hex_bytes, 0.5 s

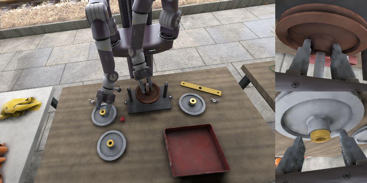R -260 668 357, -36 76 -54, 83 1 -55, 62. L 6 612 454, 23 78 -59, 94 -1 35, 37. Base. Camera 716, -7 81 59, 100 8 0

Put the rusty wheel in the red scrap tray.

8008008008008008005825787FF4F4800800800B91800800800
